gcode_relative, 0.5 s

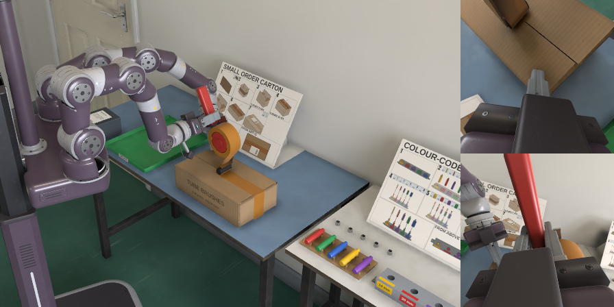R 522 -51 1054, 95 32 1, 28 -84 46, 26. L 557 27 877, -16 -63 -76, -77 56 -30, 0. Base. Camera -179 -1632 2014, 37 76 -54, 90 -43 0

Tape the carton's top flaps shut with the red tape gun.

T1 G91 G1 X-20.6 Y62.8 Z-13.8 A-10.2 B-3.4 C0.1 S0.0
T2 G91 G1 X0.0 Y0.0 Z0.0 A0.0 B0.0 C0.0 S0.1
